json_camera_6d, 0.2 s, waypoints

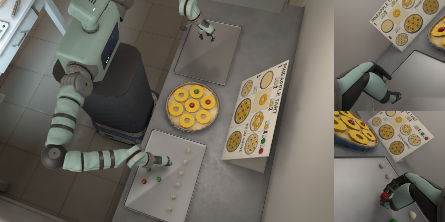R -17 234 1263, 9 39 92, 100 -2 -9, 15, tips 13 25 105, 20 52 106, 6 52 105. L 196 -354 1389, 9 38 92, -94 -26 20, 24, tips 13 -14 105, 13 -65 106, 5 -37 62. Base. Camera 1293, -9 -38 -92
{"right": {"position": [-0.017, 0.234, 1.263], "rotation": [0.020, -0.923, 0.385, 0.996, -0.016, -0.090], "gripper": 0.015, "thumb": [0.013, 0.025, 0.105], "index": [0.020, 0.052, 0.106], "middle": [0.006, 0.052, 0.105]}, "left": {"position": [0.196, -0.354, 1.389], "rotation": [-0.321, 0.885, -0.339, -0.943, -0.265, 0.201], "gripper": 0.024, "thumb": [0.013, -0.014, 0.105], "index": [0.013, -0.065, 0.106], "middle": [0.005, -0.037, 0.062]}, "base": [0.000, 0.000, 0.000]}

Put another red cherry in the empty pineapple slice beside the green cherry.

{"right": {"position": [-0.008, 0.192, 1.260], "rotation": [0.028, -0.923, 0.384, 0.996, -0.008, -0.093], "gripper": 0.000, "thumb": [0.013, 0.031, 0.104], "index": [0.019, 0.049, 0.105], "middle": [0.006, 0.049, 0.104]}, "left": {"position": [0.196, -0.354, 1.389], "rotation": [-0.321, 0.884, -0.339, -0.943, -0.265, 0.201], "gripper": 0.024, "thumb": [0.013, -0.014, 0.105], "index": [0.013, -0.065, 0.105], "middle": [0.005, -0.036, 0.062]}, "base": [0.000, 0.000, 0.000]}
